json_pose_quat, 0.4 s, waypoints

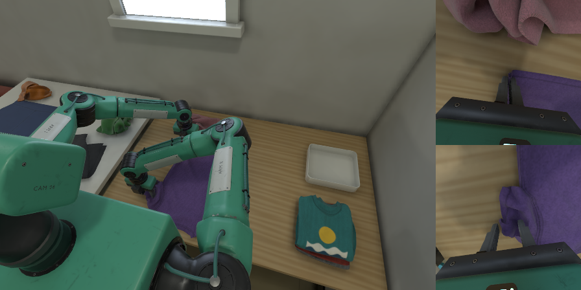R 377 164 22, 0 3 -100, 0 -100 -3, 39. L 674 91 24, -1 0 -100, 0 -100 0, 5. Base. Camera 35 -288 871, 60 22 -77, 28 -96 -5
{"right": {"position": [0.377, 0.164, 0.022], "rotation": [0.016, -1.000, 0.000, 0.001], "gripper": 0.039}, "left": {"position": [0.674, 0.091, 0.024], "rotation": [0.000, -1.000, 0.001, 0.005], "gripper": 0.005}, "base": [0.000, 0.000, 0.000]}

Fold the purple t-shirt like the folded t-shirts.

{"right": {"position": [0.377, 0.164, 0.019]}, "left": {"rotation": [0.001, -1.000, 0.001, 0.005], "gripper": 0.007}}
